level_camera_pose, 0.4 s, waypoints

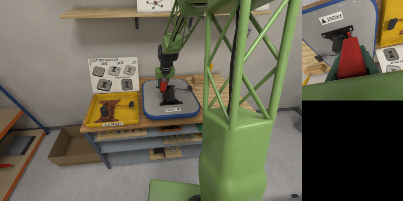R 78 497 669, -3 98 19, -99 -1 -12, 41. Base. Camera 1534, 0 69 72, 100 0 0
R519624417497598519401499488041 B500500500

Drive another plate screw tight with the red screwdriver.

R519628417497598519401499488032
